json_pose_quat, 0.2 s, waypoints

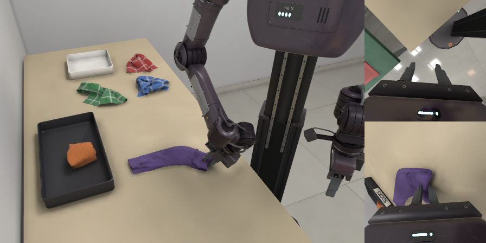R 152 -206 20, -10 -56 -82, 14 81 -57, 15. L 269 170 181, 0 0 -100, -100 0 0, 52. Base. Camera 942 29 803, -74 -31 -60, -39 92 0
{"right": {"position": [0.152, -0.206, 0.020], "rotation": [0.026, -0.080, -0.951, 0.299], "gripper": 0.015}, "left": {"position": [0.269, 0.170, 0.181], "rotation": [0.000, -0.707, 0.708, 0.002], "gripper": 0.052}, "base": [0.000, 0.000, 0.000]}

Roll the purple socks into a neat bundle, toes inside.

{"right": {"position": [0.153, -0.209, 0.019], "rotation": [0.027, -0.080, -0.950, 0.299], "gripper": 0.012}, "left": {"rotation": [0.001, -0.706, 0.708, 0.002]}}
